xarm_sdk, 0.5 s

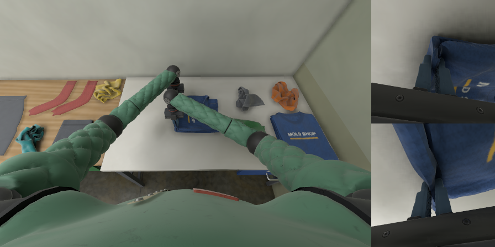R 629 61 852, -26 -9 -96, -1 -100 9, 8. L 829 59 852, -26 -9 -96, 0 -100 9, 8. Base. Head 0 58. Camera 135 1 1674, 52 0 -85, 0 -100 0
right.set_servo_cartesian([629.2, 60.9, 851.9, 174.5, 15.1, -1.9])
right.set_gripper_position(62)
left.set_servo_cartesian([829.0, 59.2, 851.7, 174.4, 15.3, -1.5])
left.set_gripper_position(60)
base.move(0.0, 0.0, 0.0)
head.move(0.0, 58.0)

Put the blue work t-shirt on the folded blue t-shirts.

right.set_servo_cartesian([629.2, 28.2, 934.3, 171.2, 15.2, -2.2])
right.set_gripper_position(50)
left.set_servo_cartesian([830.4, 27.5, 934.2, 171.5, 14.7, -2.2])
left.set_gripper_position(53)
head.move(0.1, 58.0)
